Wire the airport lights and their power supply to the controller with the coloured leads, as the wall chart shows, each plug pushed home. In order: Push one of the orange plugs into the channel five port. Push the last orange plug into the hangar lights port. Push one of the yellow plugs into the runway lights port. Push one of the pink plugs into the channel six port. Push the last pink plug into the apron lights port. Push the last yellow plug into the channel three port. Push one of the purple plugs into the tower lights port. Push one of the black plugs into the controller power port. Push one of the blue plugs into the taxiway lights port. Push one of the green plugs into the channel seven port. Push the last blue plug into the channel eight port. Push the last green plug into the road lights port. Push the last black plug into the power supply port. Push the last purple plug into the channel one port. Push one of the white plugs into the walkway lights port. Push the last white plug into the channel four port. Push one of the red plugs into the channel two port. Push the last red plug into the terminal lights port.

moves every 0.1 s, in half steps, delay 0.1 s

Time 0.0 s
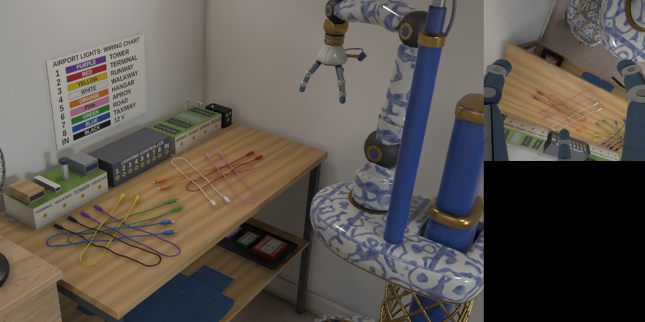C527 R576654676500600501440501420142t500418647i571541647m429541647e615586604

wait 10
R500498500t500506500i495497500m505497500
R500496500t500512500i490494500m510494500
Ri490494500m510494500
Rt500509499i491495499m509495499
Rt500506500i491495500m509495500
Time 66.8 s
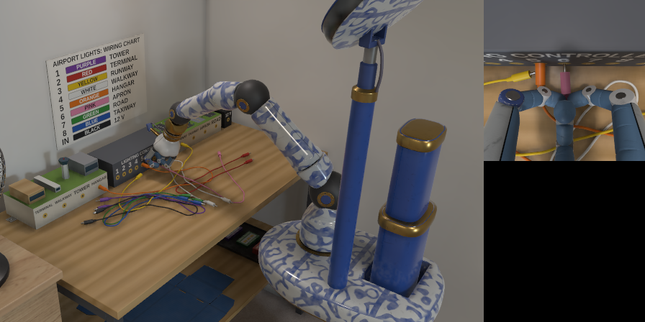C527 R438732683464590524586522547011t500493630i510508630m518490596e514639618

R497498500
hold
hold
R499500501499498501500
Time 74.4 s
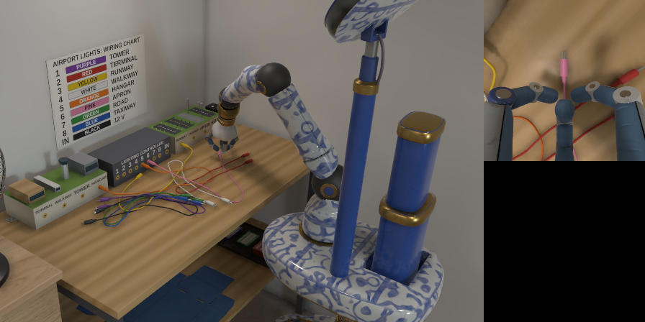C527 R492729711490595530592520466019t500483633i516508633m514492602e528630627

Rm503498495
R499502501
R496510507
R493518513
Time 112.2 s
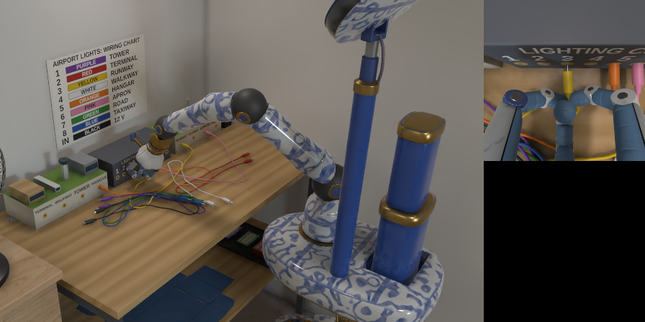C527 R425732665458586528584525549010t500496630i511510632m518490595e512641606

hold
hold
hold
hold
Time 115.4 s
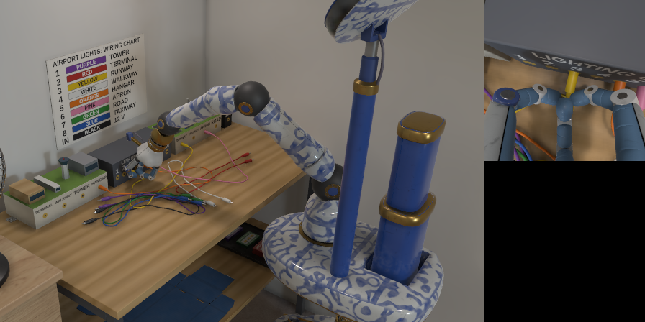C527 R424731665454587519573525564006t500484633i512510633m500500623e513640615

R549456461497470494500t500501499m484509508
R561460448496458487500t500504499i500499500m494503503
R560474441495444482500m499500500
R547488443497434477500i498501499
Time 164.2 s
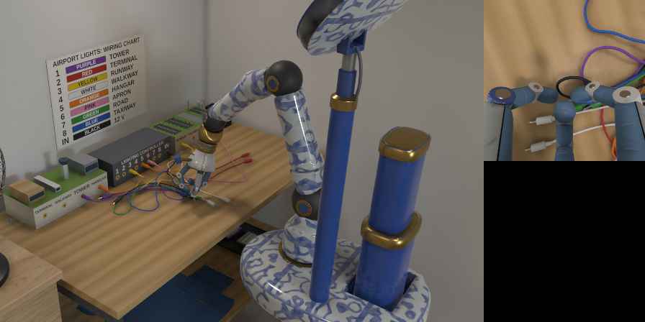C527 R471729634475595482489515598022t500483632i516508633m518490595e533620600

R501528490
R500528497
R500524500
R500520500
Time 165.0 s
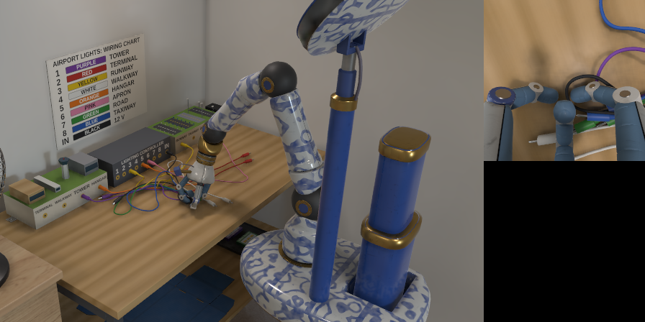C527 R471737632475595482489516598022t500483632i516508633m518490595e529621602

hold
Rt500508508i492496502
Rt500512502i490495498
Rt500516497i490495498
Rt500521487i489494494
Rt500520487i489494494
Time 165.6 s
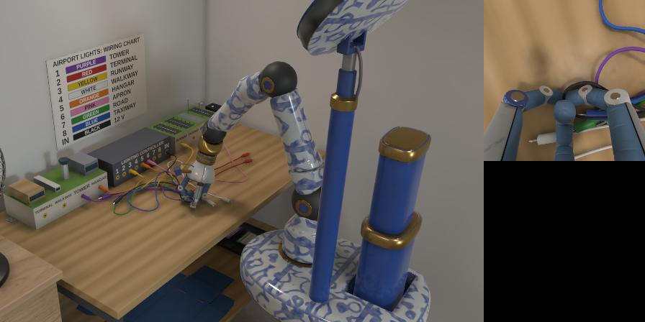C527 R471737632475595482489516598007t500495634i507505632m518490595e529621601

Rt500518489
Rt500518489
Rt500518487
hold
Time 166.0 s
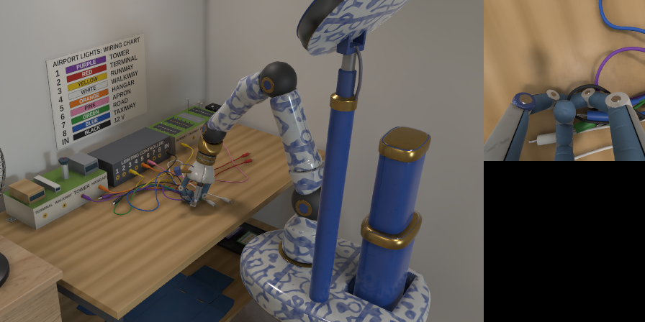C527 R471737632475595482489516598008t500503634i506511634m518490595e529621602

Rt500516487i492487493
hold
hold
Rt500514488
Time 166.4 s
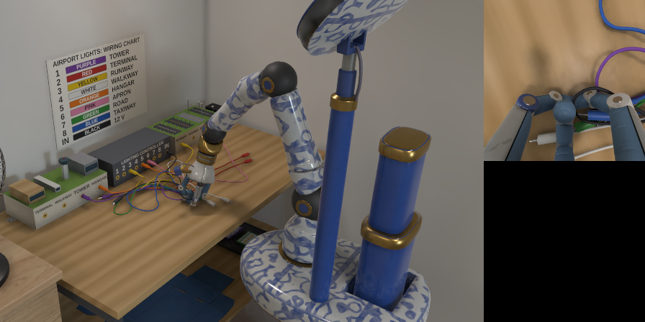C527 R471737631475595482489515598012t500506634i506513634m518490595e529621601

hold
Rt500513488
hold
hold
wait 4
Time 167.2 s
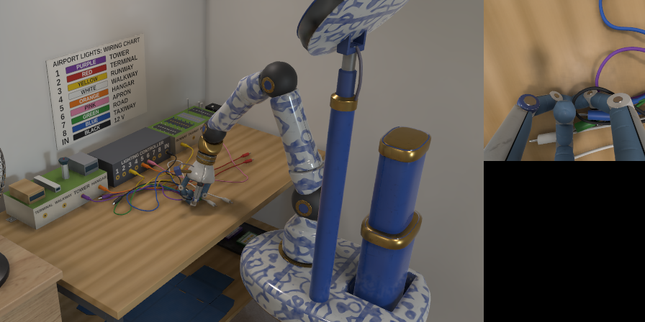C527 R471737631475595482489515598012t500506634i506514635m518490595e529621601

R500500500
R504492496501500496500
R505482489506500491500t500513488
R507476479508498489500
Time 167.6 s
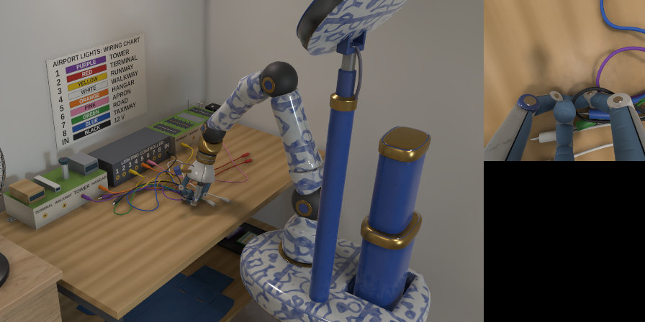C527 R472736631476596483489515598012t500506634i506514635m518490595e530621601

R508476469510498487500
R505482460510498487500
R503488456508498489500
R502492460505496489500t500513489
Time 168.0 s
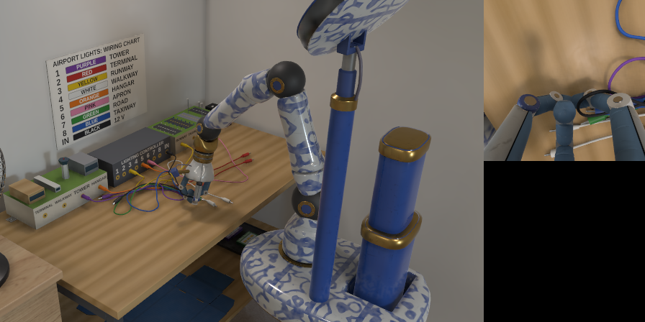C527 R473731624485598490489509599012t500506634i506514635m518490595e534618595

R502492466506496491500i492485493
R501494473504498493500t500512489
R501496479503498494500t500512489
R500498486
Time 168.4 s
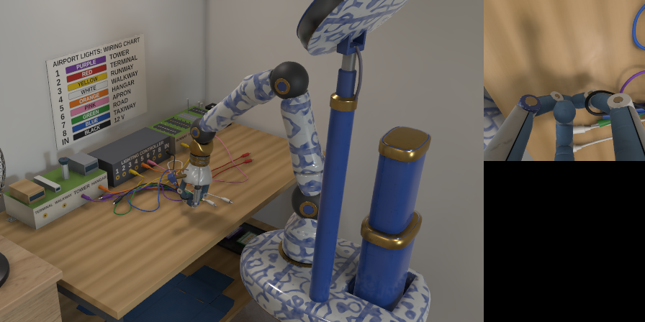C527 R474730618491599493488506599013t500507634i507514635m518490595e535618591

R501498493501500499500
hold
Rt500511490
hold
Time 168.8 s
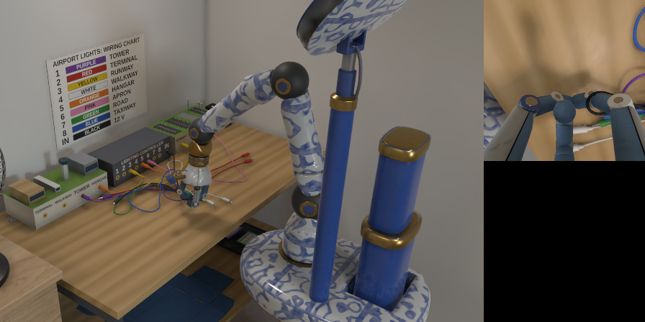C527 R474730617492599494489505599014t500507634i507515635m518490595e536618591

hold
hold
hold
hold
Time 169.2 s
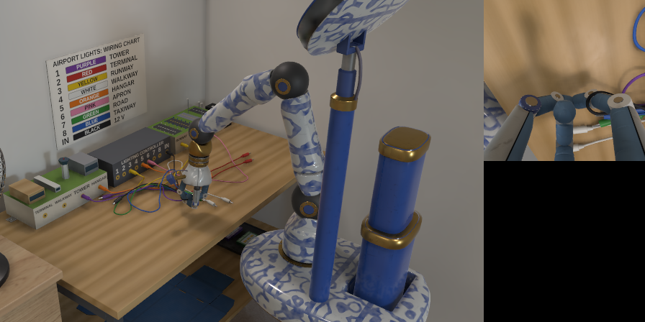C527 R474730617492599494489505599014t500507634i507515635m518490595e536618591

hold
R486500503
R473502508
R462504511500498500500
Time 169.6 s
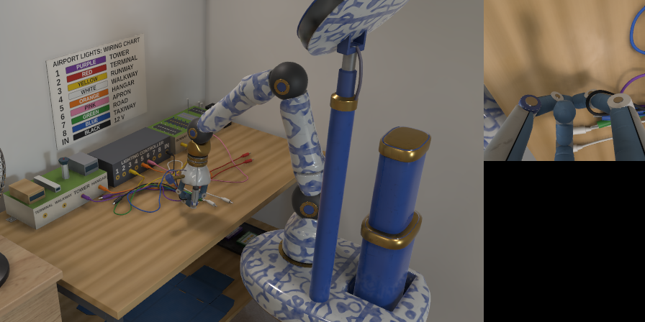C527 R472730618492599494488505599013t500507635i507515635m518490595e535618591

R456504511
R459506505i492485492
R462506499
R470506496
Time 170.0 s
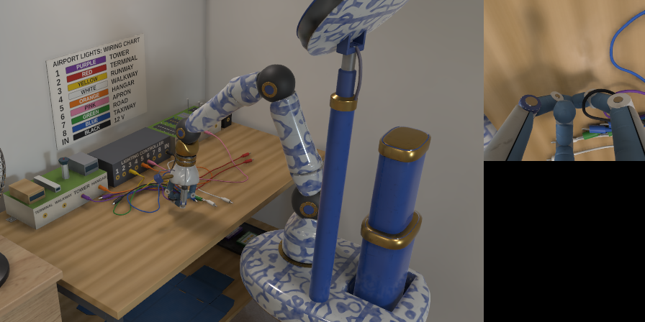C527 R464731619492599493488506599013t500507635i507514635m518490595e527620593

R477506495
R487502496
R496500499
hold
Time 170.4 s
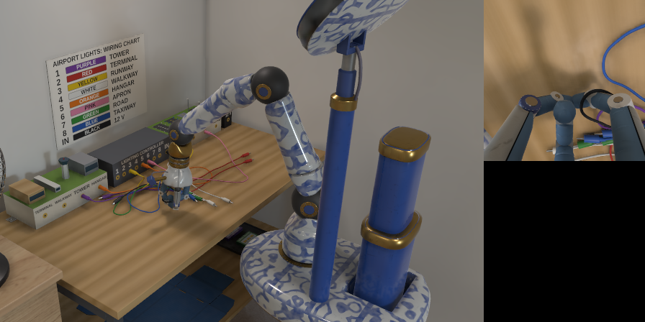C527 R460732618492599493488506599013t500507635i507514635m518490595e524622593

hold
Rt500486498i497492496m478513533
Rt500482499i503494496m472516534
Rt500476498i509497495m472516528
Rt500479499i517502496m475514513
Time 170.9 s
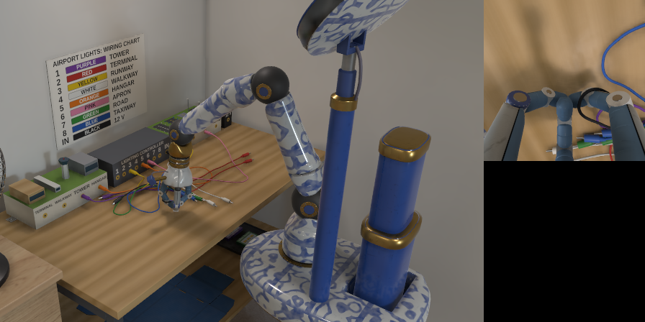C527 R460732618492599494488505599000t500493634i507509632m502499621e524622593

R500500500t500482499i524504497m478513509
Rt500482503i527507503m478513509
Rt500487504i523508504
Ri516507505
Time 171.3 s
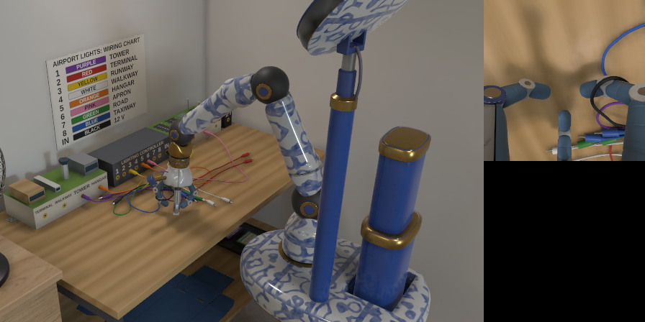C527 R460732618492599493488505599047t500469635i533514631m476514634e524622593

Ri508505503
Ri502503503
Ri497502503
Ri494500502
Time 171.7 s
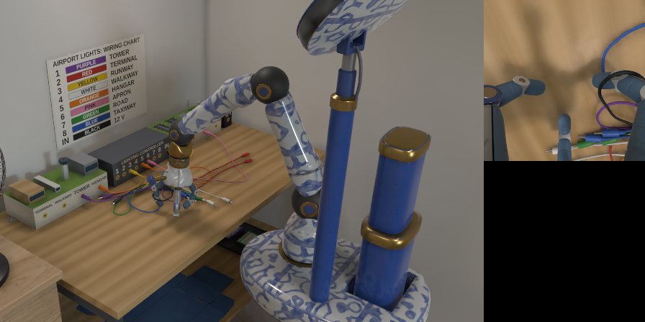C527 R460732618492599493488505599064t500465637i544521636m470518636e524622593

Ri491498501
Ri490497500
hold
Ri495498499
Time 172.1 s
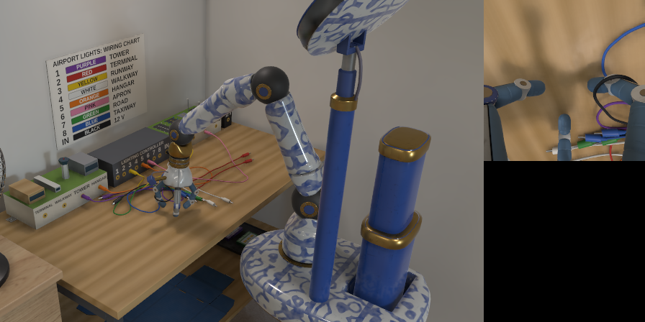C527 R460732618492599494488505599058t500465637i534520637m469518636e524622593

R501496499501500499500
R506490497503500497500
R510482496504498496500
R511474497504494496500
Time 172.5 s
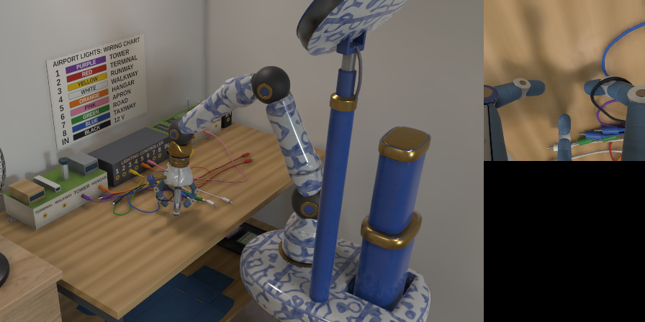C527 R460731618493600495488504599056t500464637i531518637m469518636e524621593

R507468501504492496500i500499500
R506466506503492494500
R503464508501490496500
R504464510501488499500
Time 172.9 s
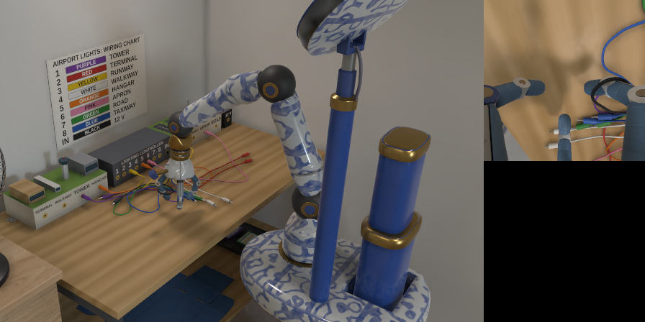C527 R462724619497600497483502598055t500464637i531518637m469518636e527620591

R503464511501488499500
R503468511501488499500
R500470511500488500500i500499500
R502472510500488500500
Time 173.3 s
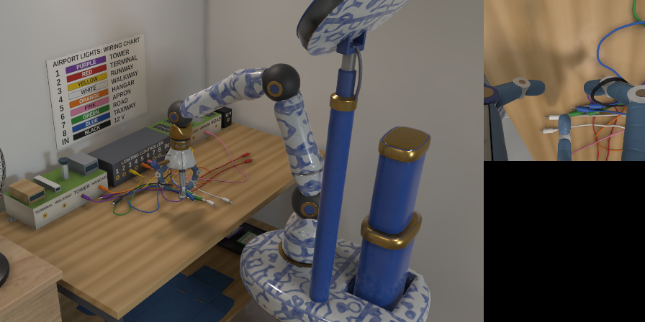C527 R463717621497600498474502597055t500464637i531518637m469518636e530619591

R503478508500490500500
R502484507500492500500
R500488506i500498501
hold
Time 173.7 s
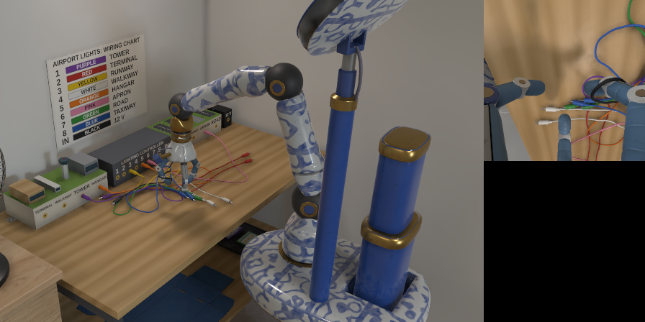C527 R463713623497600497468502595055t500464637i531518637m469518636e532619591

hold
hold
Rt500496505i506502507m495503507
Rt500489510i513506511m490505510
Rt500485509i520510510m486508509
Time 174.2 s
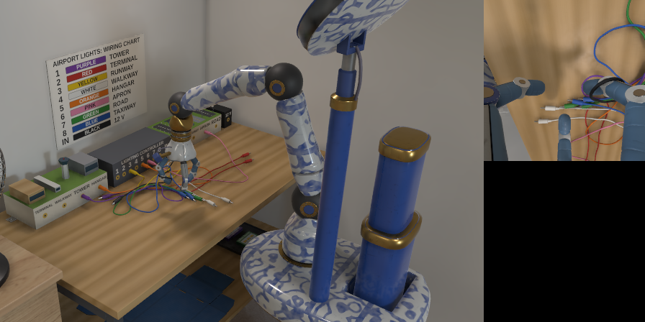C527 R463712623498600497468502595057t500464638i531518639m468519638e532619591

Rt500487505i519510506
Rt500493501i514507501
Ri508504500
Ri503501499
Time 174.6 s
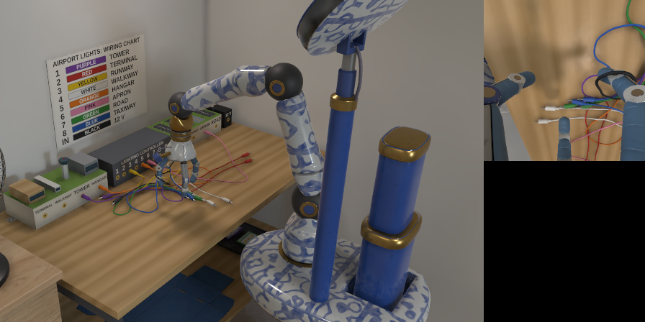C527 R463712623498600497468502595093t500448647i552529649m455526647e532619591

Ri499500499
Ri497498499
Ri496498498
Ri496497498
Ri496497498
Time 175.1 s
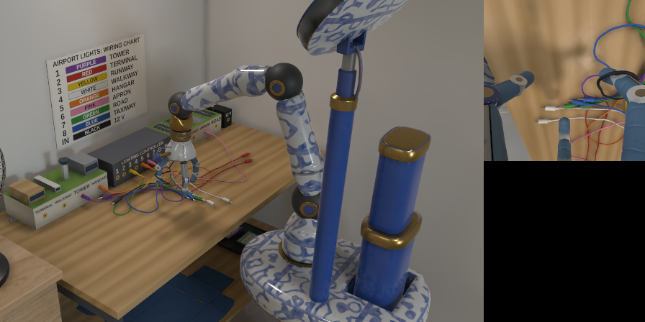C527 R463712623498600497468502595092t500448647i549528647m455526647e532619591

Ri496498499
Ri497498499
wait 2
R501498499503498503500
R503496497506498506500i500499501
R503492494510500510500
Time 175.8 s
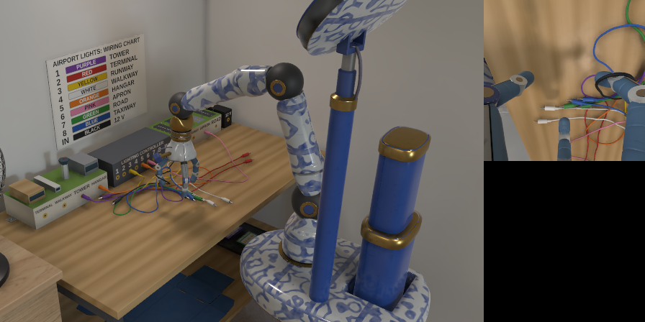C527 R463712623496600498467500594089t500447647i545526646m455526647e532618591

R501486496513500515500
R501482499514500517500
R500476503514500517500i501499500
R496474507512498514500
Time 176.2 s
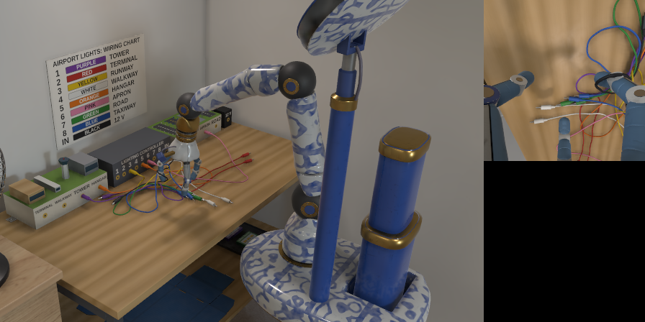C527 R463709623486599507468489594089t500447647i545527647m455526647e540616589

R494476509509496511500i502499500
R493478510507496507500
R494482509506496506500
R496484507504496504500i503498500
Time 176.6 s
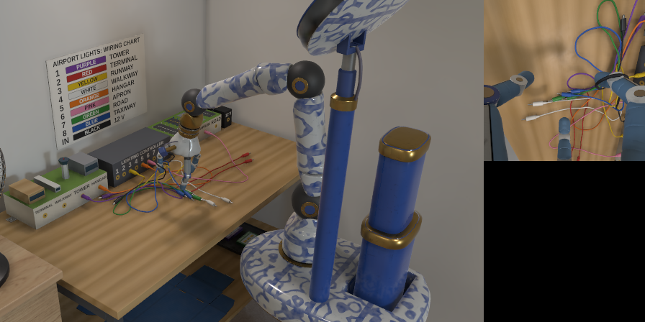C527 R462705625479597513468481593089t500447647i545527647m455526647e545616587

R496486507504496504500
R496490504
Ri503498500
hold
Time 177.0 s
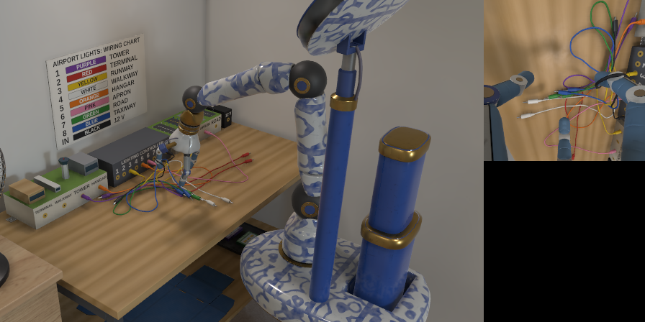C527 R461703626477596514467478592089t500447647i545527647m455526647e546615587

Ri503498500
Ri503498500
hold
hold
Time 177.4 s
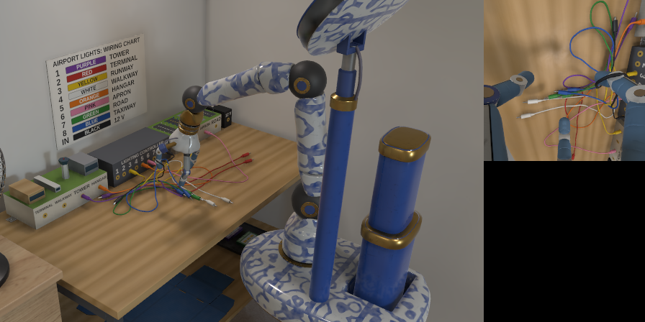C527 R461703626477596514467478592089t500447647i546526647m455526647e546615587

hold
hold
hold
Ri503499499
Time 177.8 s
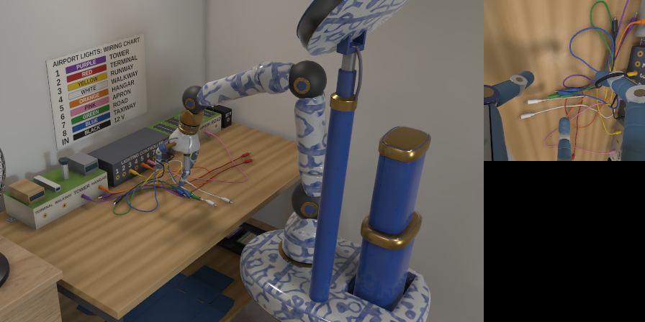C527 R461703626477596514467478592089t500447647i546526647m455526647e546615587

hold
hold
hold
hold
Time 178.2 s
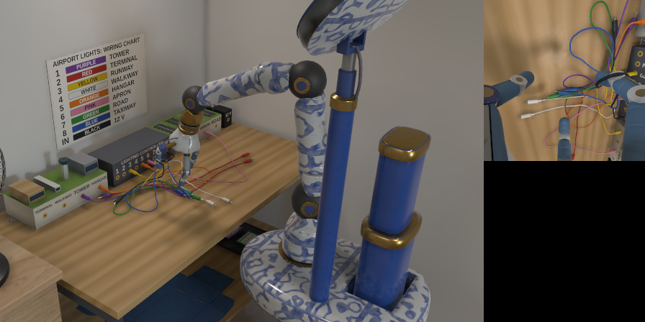C527 R461703626477596514467478592090t500447647i546527646m455526647e546615587

hold
hold
Ri502498500
hold
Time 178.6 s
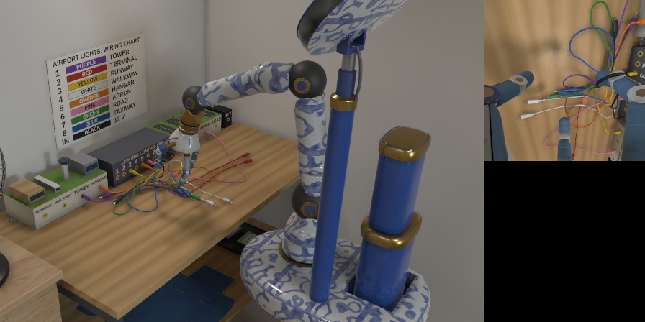C527 R461703626477596514467478592090t500447647i546527646m455526647e546615587

hold
hold
hold
hold
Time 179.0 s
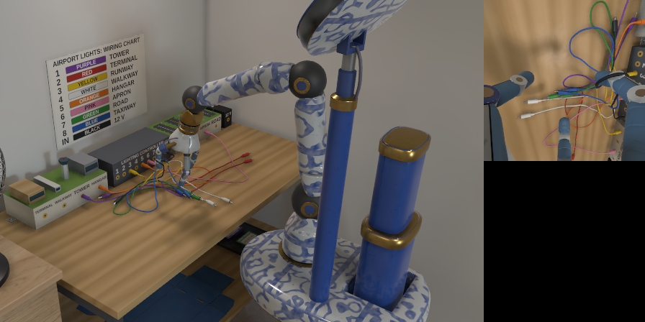C527 R461703626477596514467478592090t500447647i546526646m455526647e546615587

hold
hold
hold
Ri502498501
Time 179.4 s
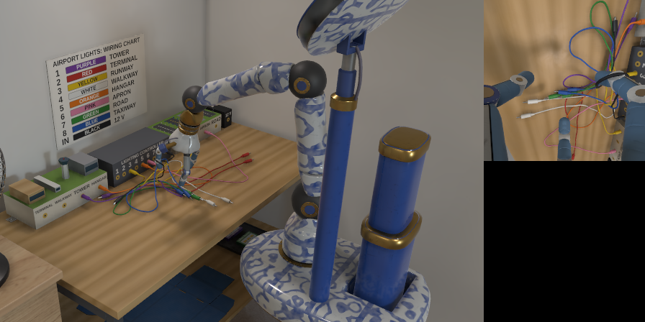C527 R461703626477596514467478592090t500447647i546526646m455526647e546615587

hold
hold
hold
hold
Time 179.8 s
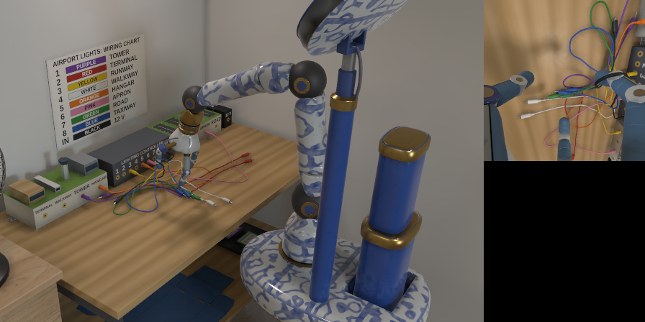C527 R461703626477596514467478592089t500447647i546526647m455526647e546615587

Ri502499499
hold
hold
hold
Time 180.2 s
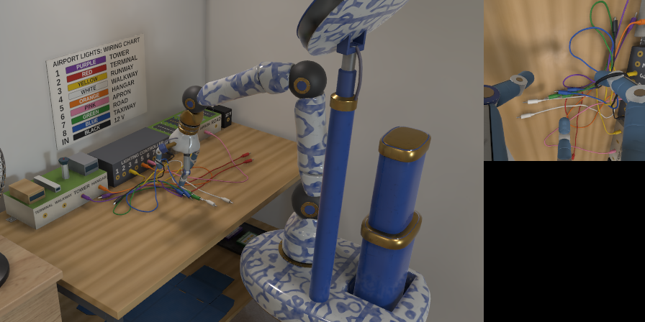C527 R461703626477596514467478592089t500447647i546526647m455526647e546615587

hold
hold
hold
hold
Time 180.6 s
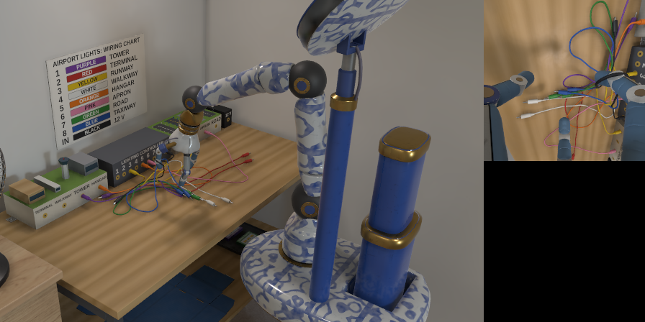C527 R461703626477596514467478592089t500447647i546526647m455526647e546615587

hold
Ri502500500
hold
R499498504508502494500
